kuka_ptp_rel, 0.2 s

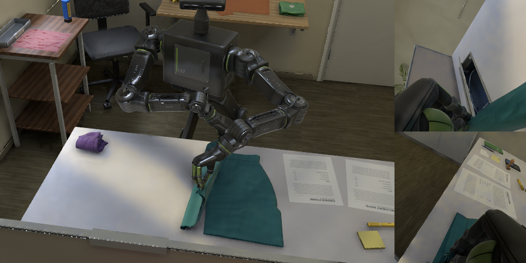R joints 65 -5 -87 102 78 -63 1, 194 202 847, -21 -5 -98, -26 97 0, 0, tips 14 37 125, 21 50 126, 4 51 126, -13 47 122, -28 49 109. L joints 78 57 -72 85 92 -51 -49, 612 289 952, 41 13 -90, -43 90 -7, 0, tips 14 -45 124, 23 -55 127, 4 -45 124, -13 -47 122, -28 -49 109. Torso joints 368. Base. Camera 1677 722 2027, -74 -32 -60, -42 91 4

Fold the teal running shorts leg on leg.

R: PTP_REL {A1 -0.02, A2 0.20, A3 0.05, A4 0.16, A5 0.05, A6 0.03, A7 -0.07}
R: GRIP(0.3)
L: PTP_REL {A1 0.08, A2 -0.16, A3 -0.07, A4 -0.03, A5 -0.16, A6 -0.04, A7 0.18}
SET_base({forward -12.2, left 44.6, turn_left 0.05})
